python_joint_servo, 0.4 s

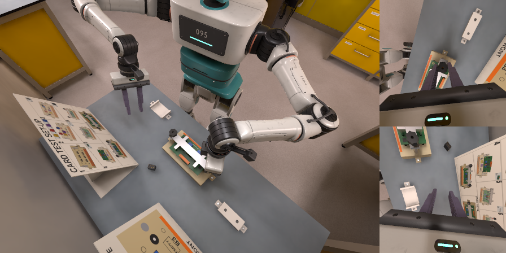R joints 107 43 -100 120 -96 75 19, 457 -128 145, 32 9 -94, 83 -51 24, 40. L joints 84 48 -72 96 -93 103 156, 486 258 135, 0 0 -100, 94 33 0, 32. Torso joints 372. Base. Camera 679 283 754, -40 -25 -88, -54 84 1
right.servo_j([1.862, 0.745, -1.754, 2.099, -1.684, 1.316, 0.328])
right.gripper.move(0.040)
left.servo_j([1.458, 0.832, -1.264, 1.668, -1.626, 1.801, 2.724])
left.gripper.move(0.032)
torso.move(0.372)
base.move(0.000, 0.000, 0.000)

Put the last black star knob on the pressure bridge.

left.servo_j([1.424, 0.835, -1.278, 1.673, -1.652, 1.765, 2.722])
left.gripper.move(0.027)
